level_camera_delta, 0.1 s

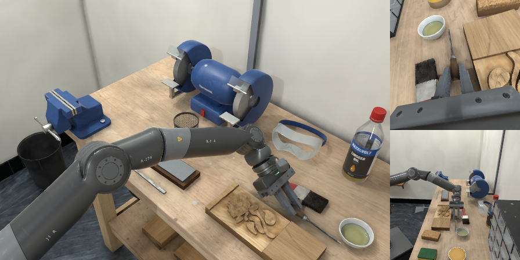R 267 820 624, 56 62 -55, -70 0 -71, 20. Camera 847, 0 66 76, 100 0 0

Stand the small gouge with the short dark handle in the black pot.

R484461519513505493480
